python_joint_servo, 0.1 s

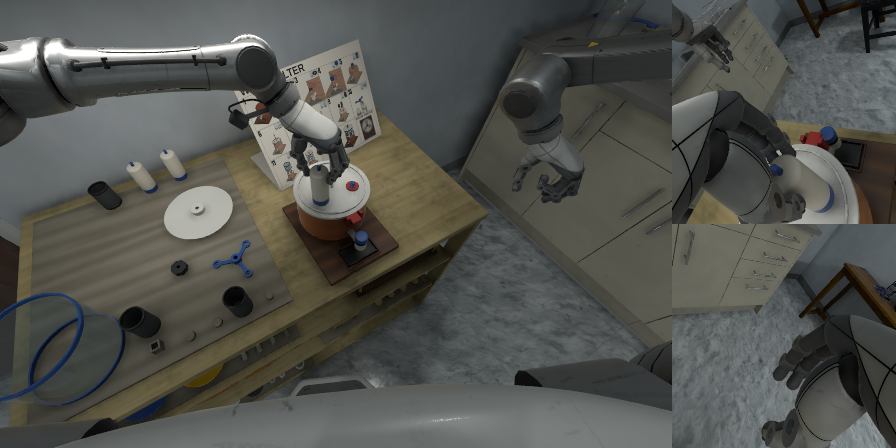R joints 89 79 -107 99 -95 96 -24, 489 -466 205, 0 0 -100, -51 -86 0, 42, tips 14 22 134, 26 79 135, 7 80 135, -11 44 71. L joints 83 44 -77 106 112 -53 -38, 555 -16 233, -1 1 -100, 32 95 0, 35, tips 14 -24 134, 26 -75 135, 7 -75 136, -11 -43 71. Torso joints 785. Base. Head -6 56. Camera 127 -8 672, 56 -6 -83, -10 -100 0
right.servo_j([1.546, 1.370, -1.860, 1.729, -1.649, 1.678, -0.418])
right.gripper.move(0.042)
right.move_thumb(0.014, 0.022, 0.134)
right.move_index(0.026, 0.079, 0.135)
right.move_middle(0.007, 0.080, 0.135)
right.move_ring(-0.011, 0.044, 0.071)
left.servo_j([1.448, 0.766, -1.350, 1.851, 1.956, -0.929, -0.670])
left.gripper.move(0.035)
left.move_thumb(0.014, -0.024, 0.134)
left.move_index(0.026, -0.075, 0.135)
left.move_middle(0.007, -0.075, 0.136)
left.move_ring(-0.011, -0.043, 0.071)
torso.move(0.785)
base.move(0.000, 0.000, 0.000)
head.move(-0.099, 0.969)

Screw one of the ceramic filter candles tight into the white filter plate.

right.servo_j([1.550, 1.373, -1.859, 1.730, -1.648, 1.683, -0.421])
right.move_thumb(0.014, 0.021, 0.134)
right.move_middle(0.006, 0.080, 0.135)
left.servo_j([1.443, 0.651, -1.269, 1.655, 2.130, -1.243, -1.132])
left.gripper.move(0.018)
left.move_thumb(0.016, -0.044, 0.129)
left.move_index(0.025, -0.064, 0.133)
left.move_middle(0.007, -0.068, 0.133)
left.move_ring(-0.011, -0.043, 0.068)
torso.move(0.782)
head.move(-0.100, 0.967)
